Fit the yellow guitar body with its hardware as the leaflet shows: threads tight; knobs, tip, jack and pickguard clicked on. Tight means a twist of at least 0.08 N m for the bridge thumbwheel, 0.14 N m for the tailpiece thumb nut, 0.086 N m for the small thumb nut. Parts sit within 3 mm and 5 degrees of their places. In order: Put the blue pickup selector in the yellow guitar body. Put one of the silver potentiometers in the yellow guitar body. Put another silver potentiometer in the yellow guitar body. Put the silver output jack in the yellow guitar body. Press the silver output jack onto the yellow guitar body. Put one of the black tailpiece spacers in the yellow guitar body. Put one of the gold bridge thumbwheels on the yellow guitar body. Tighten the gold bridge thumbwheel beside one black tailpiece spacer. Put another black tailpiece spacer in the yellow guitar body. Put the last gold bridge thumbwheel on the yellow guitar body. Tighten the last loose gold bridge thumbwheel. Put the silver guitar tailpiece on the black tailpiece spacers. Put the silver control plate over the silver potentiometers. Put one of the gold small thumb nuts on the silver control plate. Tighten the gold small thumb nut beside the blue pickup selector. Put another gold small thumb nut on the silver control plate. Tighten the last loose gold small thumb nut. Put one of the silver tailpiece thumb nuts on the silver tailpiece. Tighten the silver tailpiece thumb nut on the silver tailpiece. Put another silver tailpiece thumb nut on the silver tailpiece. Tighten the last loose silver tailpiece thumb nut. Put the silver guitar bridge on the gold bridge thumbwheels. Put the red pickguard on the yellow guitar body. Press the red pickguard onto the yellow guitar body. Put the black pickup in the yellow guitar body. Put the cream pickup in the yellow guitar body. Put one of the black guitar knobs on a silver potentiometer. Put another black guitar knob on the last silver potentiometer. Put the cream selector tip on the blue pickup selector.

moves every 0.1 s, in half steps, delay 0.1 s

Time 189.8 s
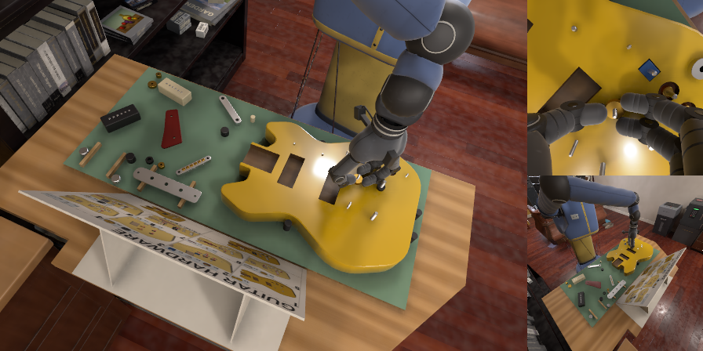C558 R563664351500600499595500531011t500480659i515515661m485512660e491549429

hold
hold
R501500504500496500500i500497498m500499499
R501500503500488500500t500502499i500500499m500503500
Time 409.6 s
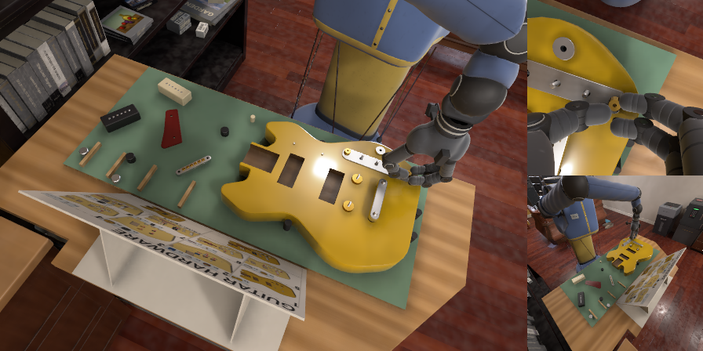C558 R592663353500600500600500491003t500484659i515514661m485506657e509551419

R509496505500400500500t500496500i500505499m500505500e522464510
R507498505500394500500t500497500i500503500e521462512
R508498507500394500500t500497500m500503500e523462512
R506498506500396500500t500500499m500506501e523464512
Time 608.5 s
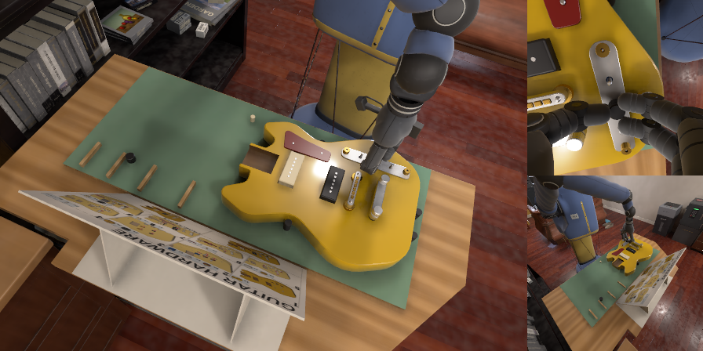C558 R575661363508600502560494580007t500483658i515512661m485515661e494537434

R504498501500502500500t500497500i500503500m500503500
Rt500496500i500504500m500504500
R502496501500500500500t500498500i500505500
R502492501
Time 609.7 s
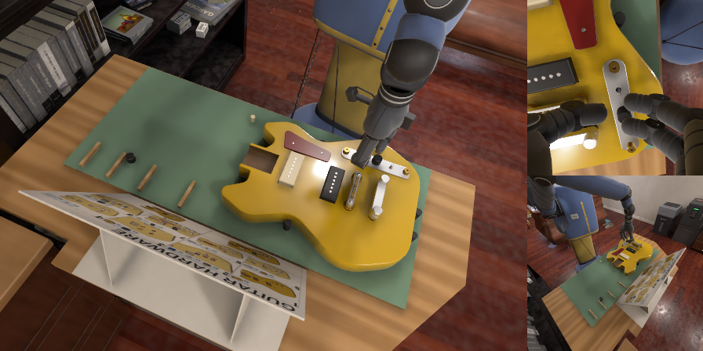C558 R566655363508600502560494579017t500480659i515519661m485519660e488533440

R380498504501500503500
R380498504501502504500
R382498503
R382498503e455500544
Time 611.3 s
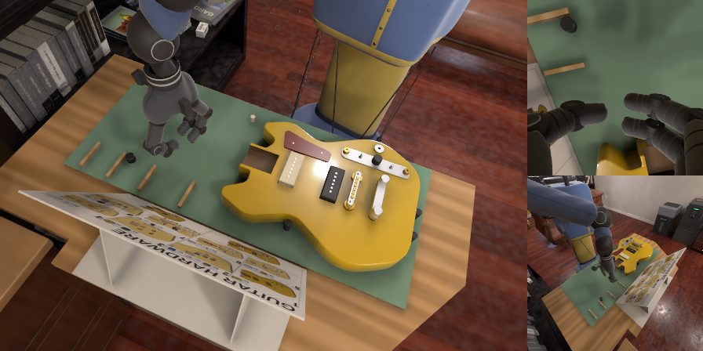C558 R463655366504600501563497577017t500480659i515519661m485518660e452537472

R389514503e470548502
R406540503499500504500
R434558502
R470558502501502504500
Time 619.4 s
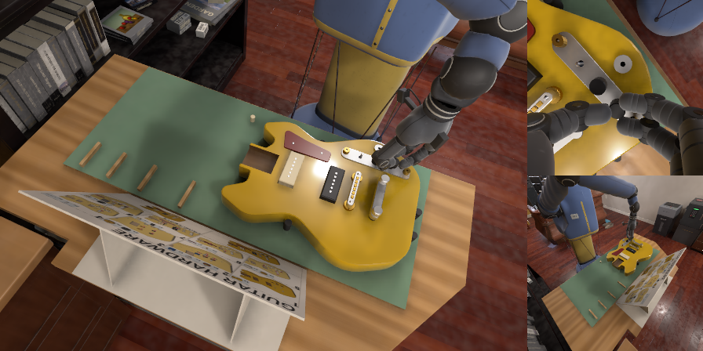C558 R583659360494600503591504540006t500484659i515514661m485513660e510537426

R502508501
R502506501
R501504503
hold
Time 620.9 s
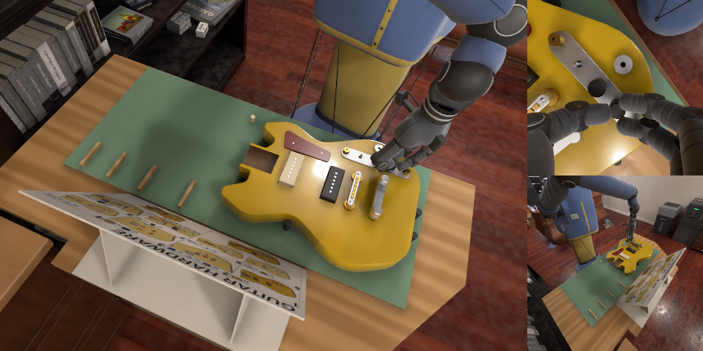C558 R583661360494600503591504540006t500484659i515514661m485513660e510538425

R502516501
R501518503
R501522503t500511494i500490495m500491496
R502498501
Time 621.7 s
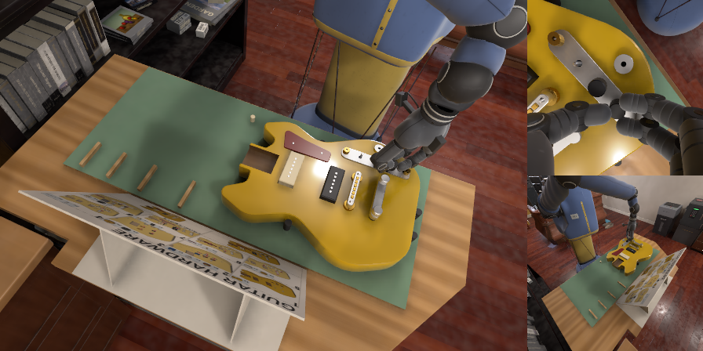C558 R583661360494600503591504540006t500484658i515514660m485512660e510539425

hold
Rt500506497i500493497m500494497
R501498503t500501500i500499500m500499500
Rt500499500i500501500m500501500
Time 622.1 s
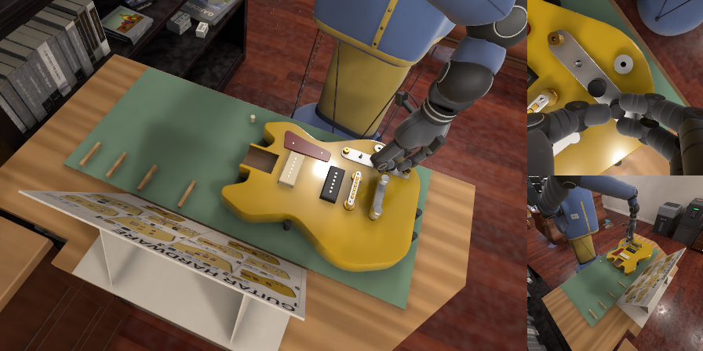C558 R583661360494600503591504540006t500484658i515514660m485512660e510539425

Rt500497500i500503500m500503500
Rt500496500i500504500m500504500
R502496501i500504500m500504500
R502492501
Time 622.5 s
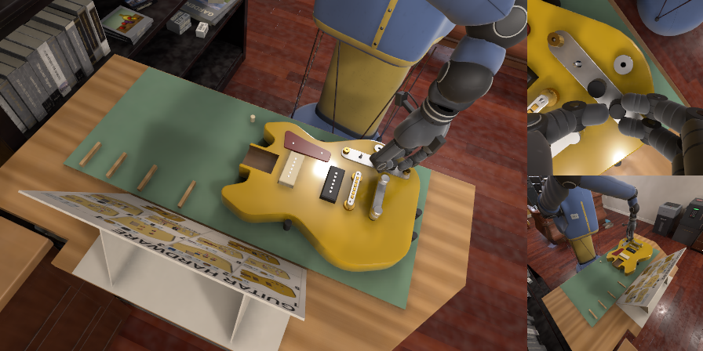C558 R583661360494600503591504540013t500481658i515517661m485515660e510539425

R502488501m500503500
R501484503m500502500
R499482504
R486478510
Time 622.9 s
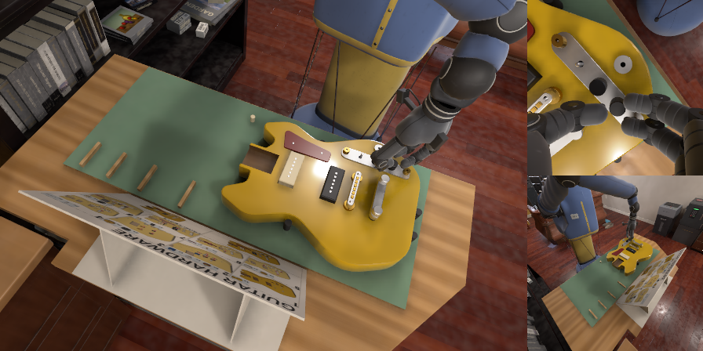C558 R583659360494600503591504540016t500480658i515518661m485518660e510537426

R466476520
R437482535499498497500
R414490546499496497500e413488550
R399494553501496498500e405488560
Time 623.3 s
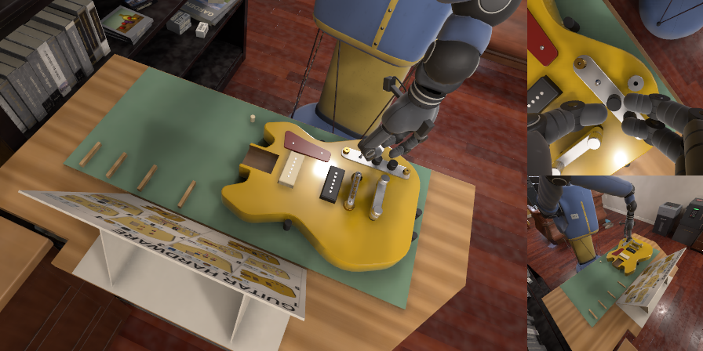C558 R576656364495600502591504541016t500480658i515519661m485519660e502535431

R395494556501496498500e405492564
R398498555501496498500e404498568
R398498555501496498500e407500571
R398498555501496498500e413502573
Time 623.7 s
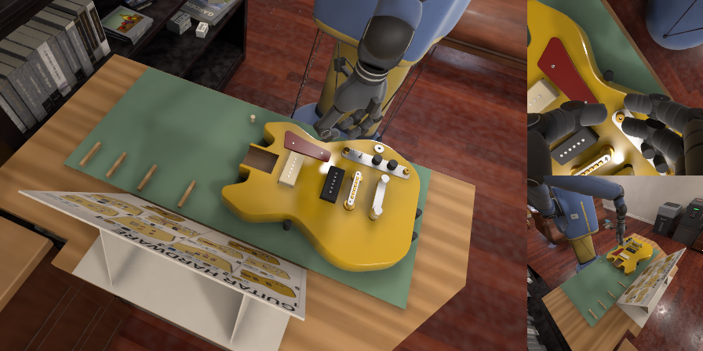C558 R551655376497600501590502544016t500480658i515519661m485519660e481533445

R396498555501496498500e418502577
R396498555500496500500
R398498555500496500500
R399502553500496500500e428510585
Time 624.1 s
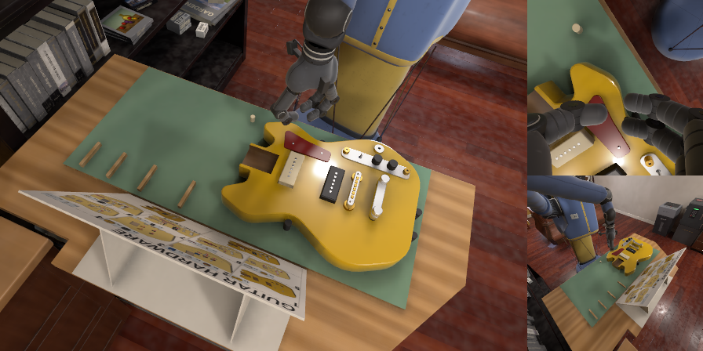C558 R529655388498600500588501547016t500480658i515519661m485519660e463532462

R401512552501496498500e434516580
R419534544e443528560
R440554532500498500500e453540537
R469558517e469540510
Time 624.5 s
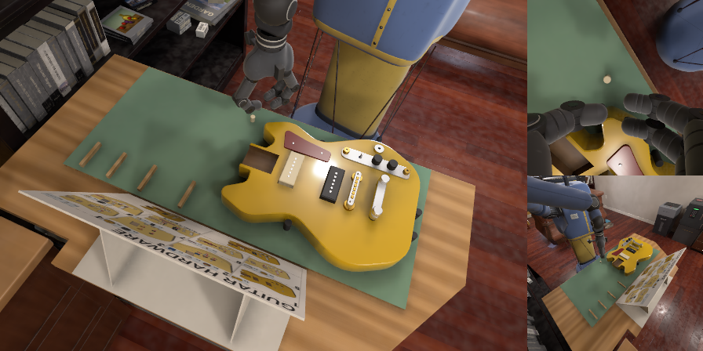C558 R509660398500600500587500549016t500480658i515519661m485519660e449536479

R491544507500498500500e485530495
R503524503
hold
R502498501
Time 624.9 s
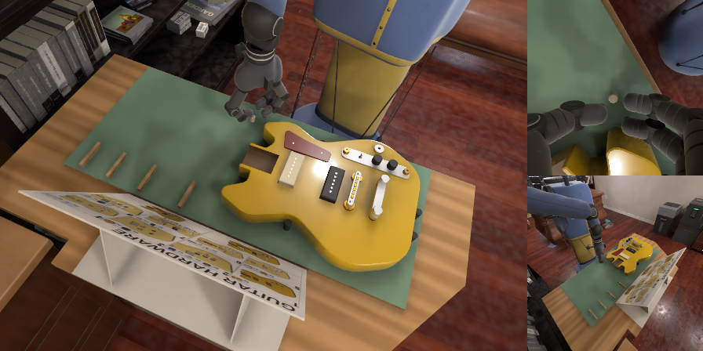C558 R506669399501600500587499550016t500480658i515519661m485519660e444542480

hold
hold
hold
R502510501
R500522500501500503500
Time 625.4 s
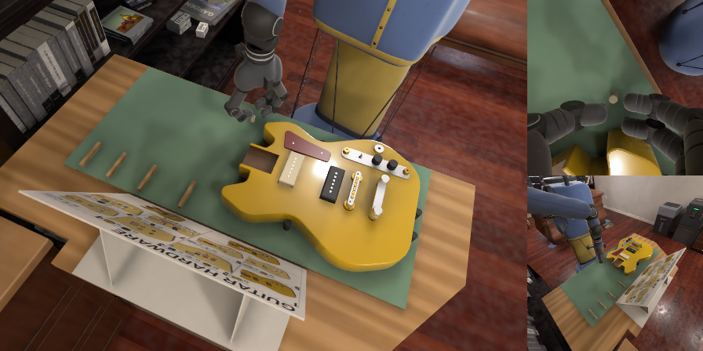C558 R506669399501600500587499550016t500480658i515519661m485519660e444542480

R500528500
R503524499
R502512501
hold
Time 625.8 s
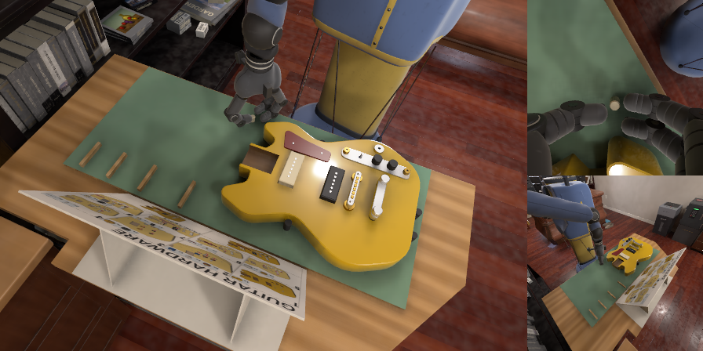C558 R506674399500600501587500550016t500480658i515519661m485519660e444545477

hold
hold
R502500501500498500500t500504501i500495500m500496500
Rt500505501i500494500m500495500
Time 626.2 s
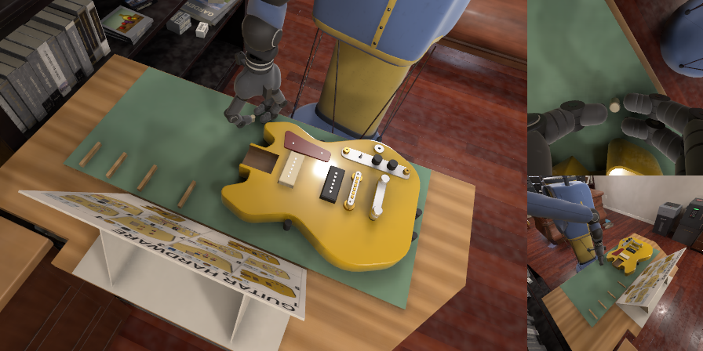C558 R506674399500600501587500550016t500480658i515519661m485519660e444545477

Rt500505500i500494499m500495500
R504496499t500504500i500494499m500495500
Rt500499500i500499500m500495500
Rm500495500
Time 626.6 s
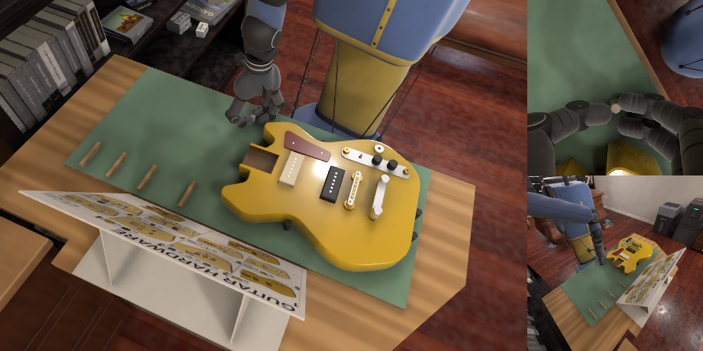C558 R506675399500600501586500551006t500485659i515513660m485513660e444545477

R502500501t500500499i500499499m500498500
Rt500503498i500497498m500500499
R502498501t500505497i500496498m500499498
Rt500506497i500495498m500498498
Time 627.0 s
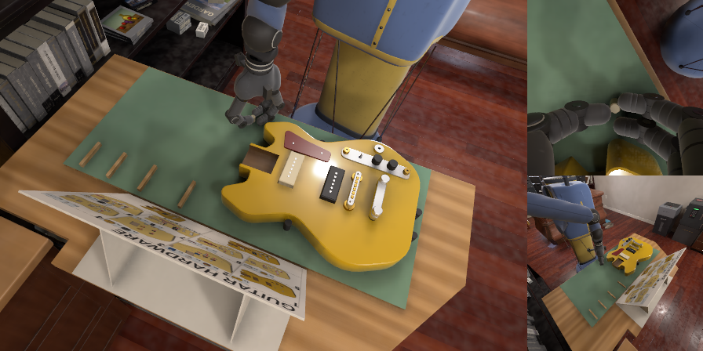C558 R506675399500600501586500551004t500484658i515512660m485509660e444546477

R504494501t500505498
R504490501
R502486501500502500500i500494497
R502480501i500493497m500499500
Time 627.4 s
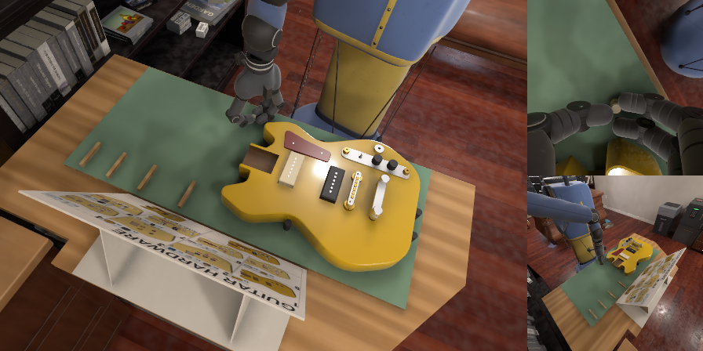C558 R506674399500600501586500551001t500486658i515513661m485508658e444545477

R502476501
R503474499
R503482499
hold
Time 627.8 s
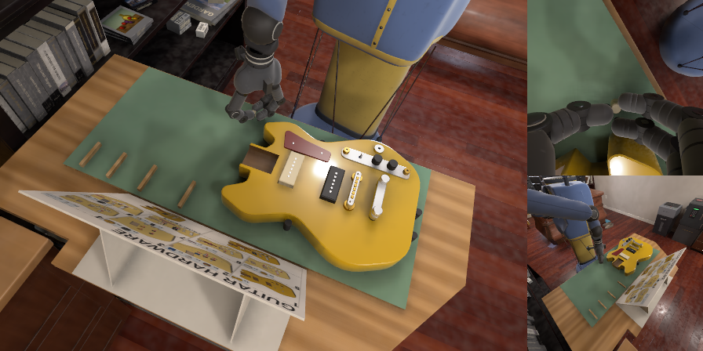C558 R506670399500600500587500550001t500486658i515512661m485507658e444543479

hold
R504476499500498500500e506484508
R510450497500494500500
R532430488499480502500
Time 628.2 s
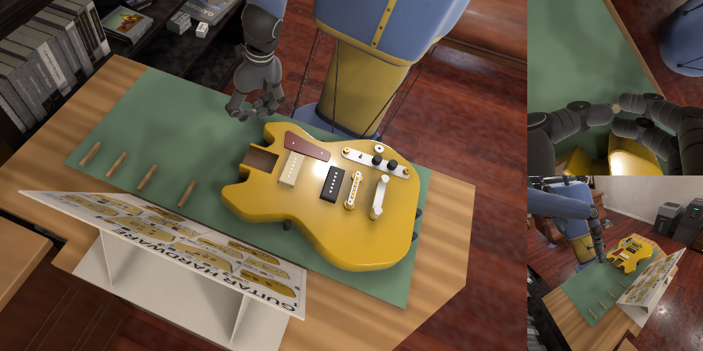C558 R506668399500600501586500550001t500486658i515512661m485507658e445542479

R555428475502466501500
R580448458504456501500e562458443
R596472449504452501500e573470424
R606490446504452501500e577482415
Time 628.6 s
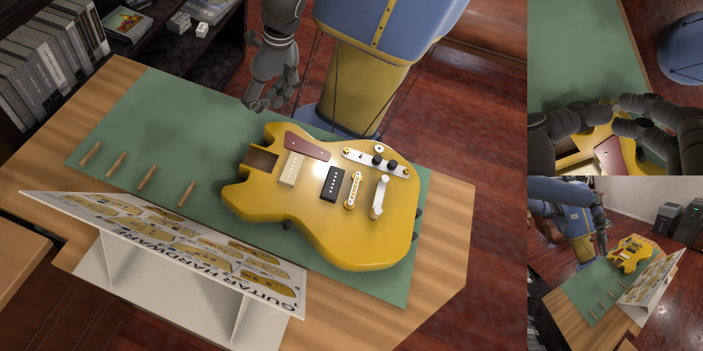C558 R516655394499600501574500568001t500486658i515512661m485507658e454532475

R605496448504452501500e578490417
R607498449503452499500e581492420
R607498449503452499500e584494424
R605498448503452499500e587494427
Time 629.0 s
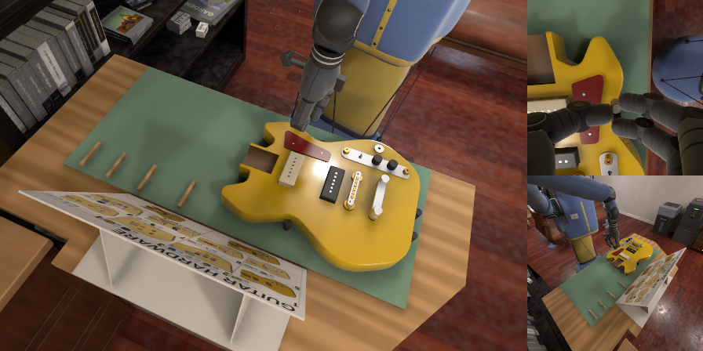C558 R538654383498600504545497589001t500486658i515512661m485507658e472528457

R605500448503454499500e590496432
R602502451503456499500e590500438
R592504456501460498500t500504499i500492496m500499500e582504448
R566510468501470498500
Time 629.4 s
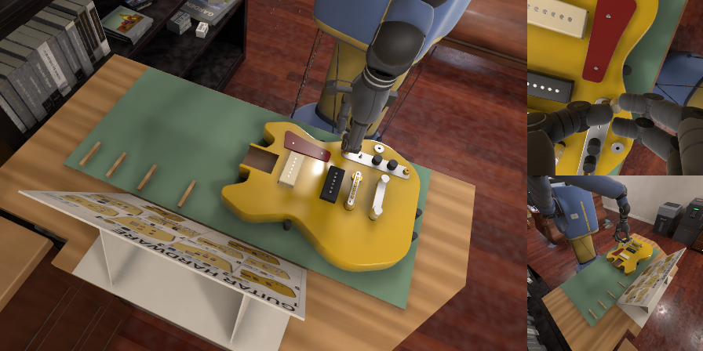C558 R559654372497600506513494599001t500486658i515512661m485507658e492526442

R541514480501480498500
R518510491
R504502499498496499500
R501498503
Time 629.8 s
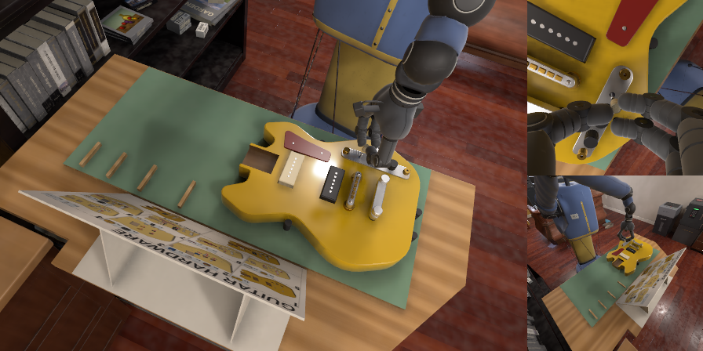C558 R569657367497600507497493600000t500486659i515512661m485506658e502528436

hold
hold
R501504498
R499508497
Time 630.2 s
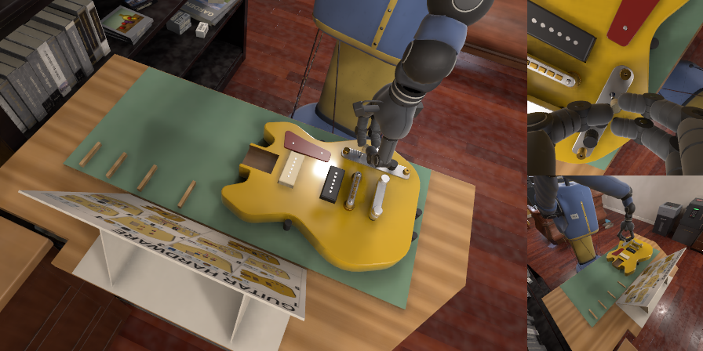C558 R569657367497600506496494600000t500486659i515512661m485506658e501528436

R501508498
hold
R502502501
R502502501
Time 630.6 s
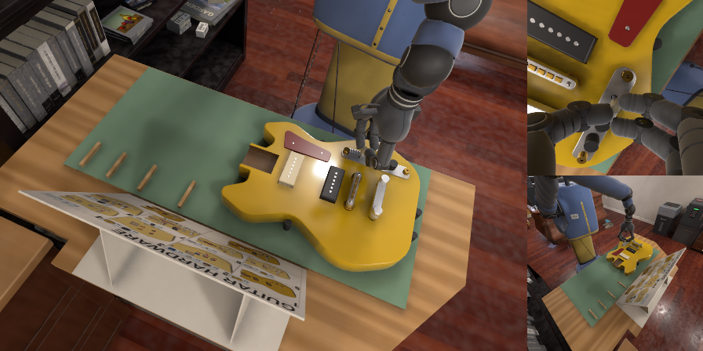C558 R569658367497600506496494600000t500486659i515512661m485506658e501529435

R502504501
R502506501
R502506501
hold
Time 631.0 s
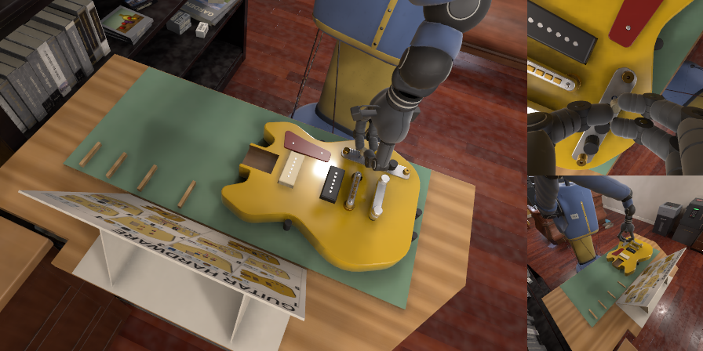C558 R569660367497600506496494600000t500486659i515512661m485506658e501529435

hold
Rt500505498i500491495
R504502501t500508496i500489493m500497498
R504506501
R504508501t500508496i500488493m500497498
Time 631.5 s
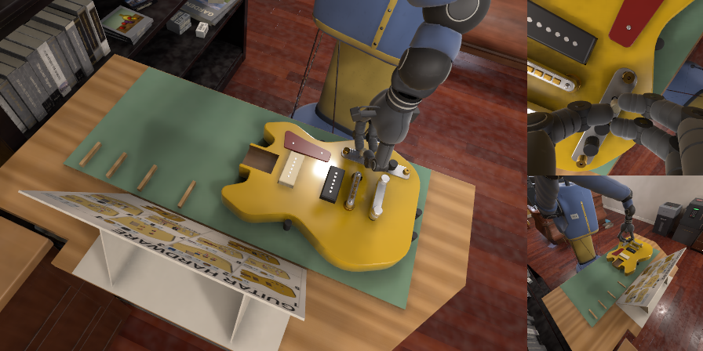C558 R569660367497600506496494600000t500487658i515512660m485505657e501530435

R501510503
R501510503
R503512503
R504512501
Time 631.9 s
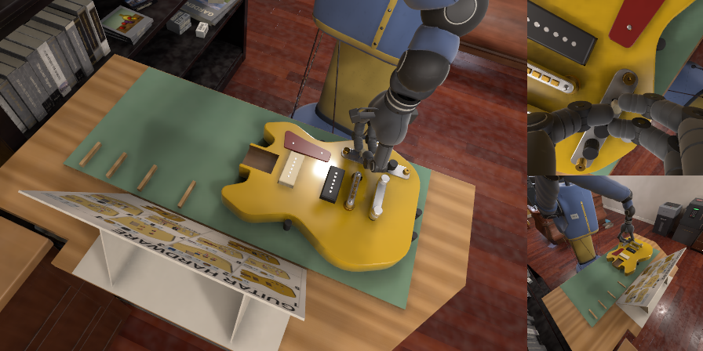C558 R569661367497600506496494600000t500487658i515512660m485503656e501530434

R504514501
hold
hold
R503504503
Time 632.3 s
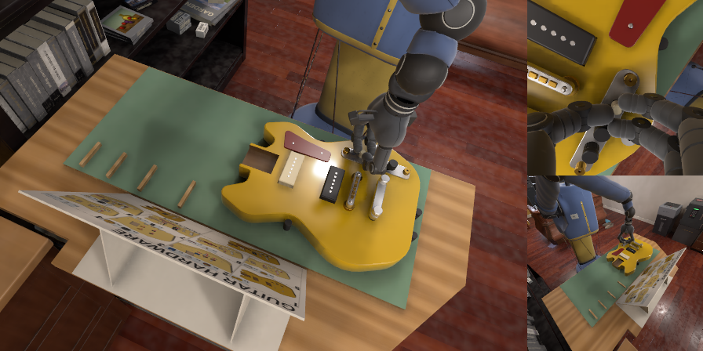C558 R569663366497600506496494600000t500487658i515512660m485503656e501531434

hold
Rt500506498i500490495
R503502503t500502499i500496498
R503500503t500499500i500501500m500501500
R504498501t500498500i500502500m500502500
R504498501t500497500i500503500m500504500
Rt500496500i500504500m500505500
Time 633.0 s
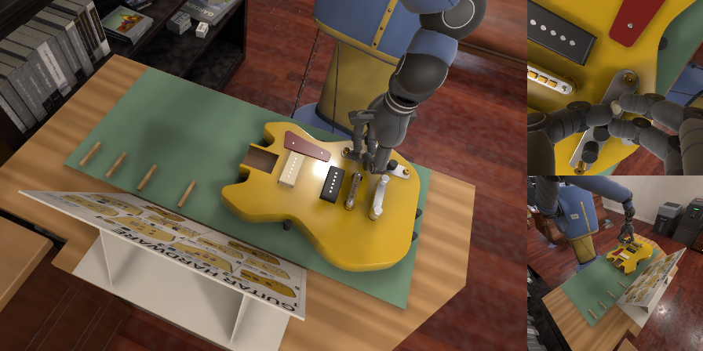C558 R569662367497600506496494600000t500486657i515514660m485503656e500531434

Rt500488500i500512500m500516502
R502494501t500486502i500513500m500521503
R502488501m500517503
R502472501m500510502
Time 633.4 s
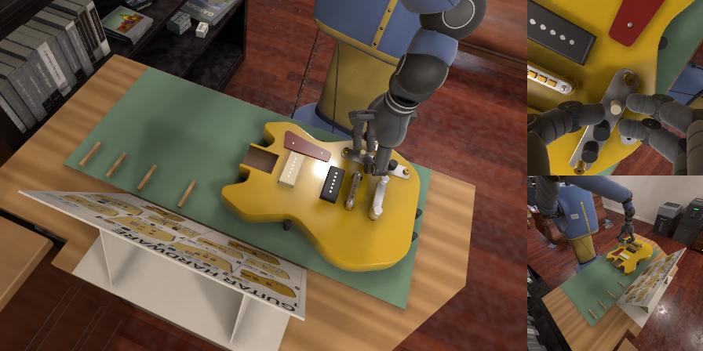C558 R569662367497600506496494600024t500475658i515524660m485518658e500531434

R504456501
R504438501498500499500t500500499m500502501e500466523
R502424501496500499500e495460532
R501418503495500496500e489460537
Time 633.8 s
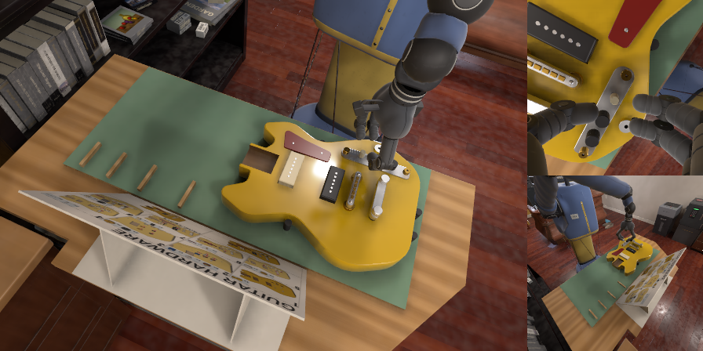C558 R569654367497600505496495600036t500470659i515528660m485528660e501526437

R501422503495500496500m500501500e487466538
R502434501495500496500e489472530
R502452501497500497500
R503474499
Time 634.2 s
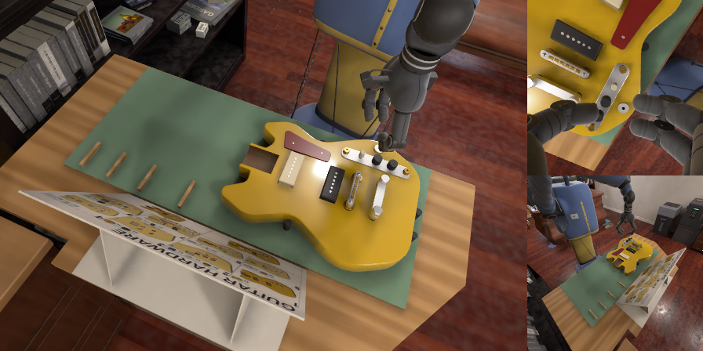C558 R569638367500600501496499600036t500470658i515528660m485528660e498518445

hold
hold
hold
hold
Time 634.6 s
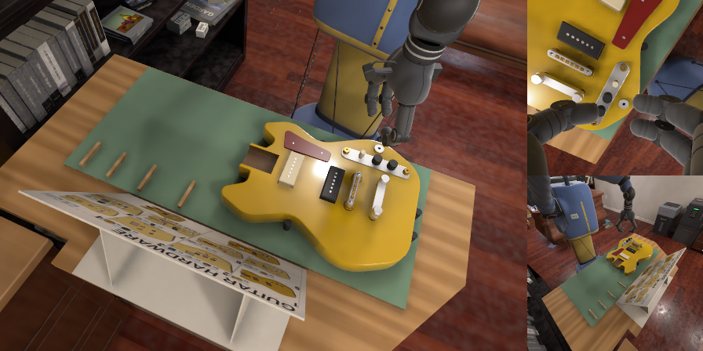C558 R569635367500600501496499600036t500470658i515528660m485529660e498517447

hold
hold
hold
hold
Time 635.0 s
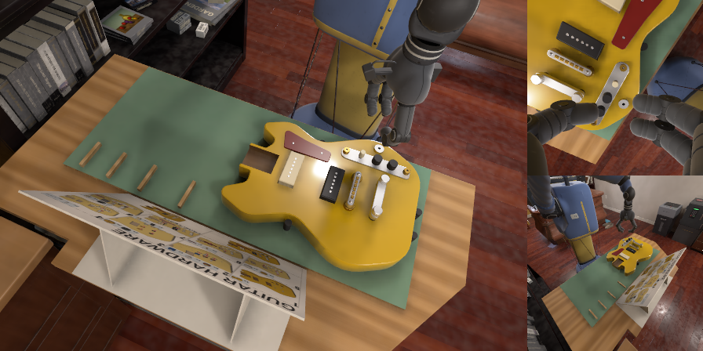C558 R569635367500600501496499600036t500470658i515528660m485529660e498517447

hold
hold
hold
hold
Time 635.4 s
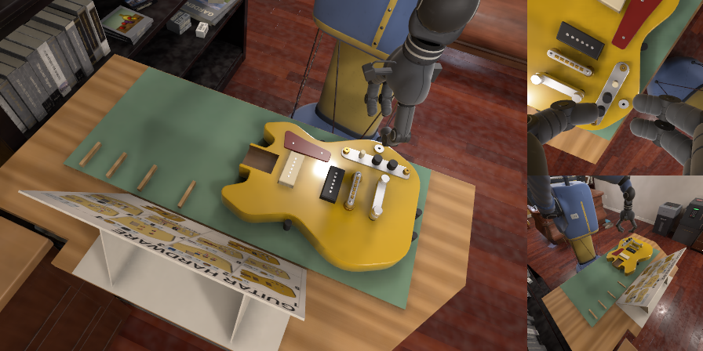C558 R569635367500600501496499600036t500470658i515528660m485529660e498517447

done
